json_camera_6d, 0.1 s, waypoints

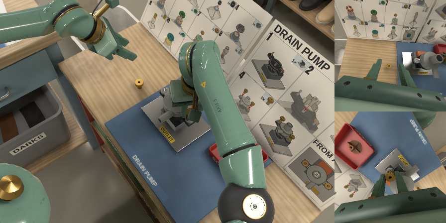R 61 1 796, -2 49 87, -99 11 -9, 27. L -108 -171 843, 53 17 83, 44 78 -44, 46. Base. Camera 831, 2 -50 -87
{"right": {"position": [0.061, 0.001, 0.796], "rotation": [0.141, 0.864, -0.484, -0.990, 0.112, -0.088], "gripper": 0.027}, "left": {"position": [-0.108, -0.171, 0.843], "rotation": [0.724, -0.601, -0.340, 0.440, 0.781, -0.443], "gripper": 0.046}, "base": [0.000, 0.000, 0.000]}

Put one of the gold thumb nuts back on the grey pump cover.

{"right": {"position": [0.062, 0.001, 0.798], "rotation": [0.142, 0.864, -0.482, -0.990, 0.114, -0.089], "gripper": 0.000}, "left": {"position": [-0.107, -0.171, 0.844], "rotation": [0.723, -0.601, -0.341, 0.440, 0.781, -0.443], "gripper": 0.046}, "base": [0.000, 0.000, 0.001]}
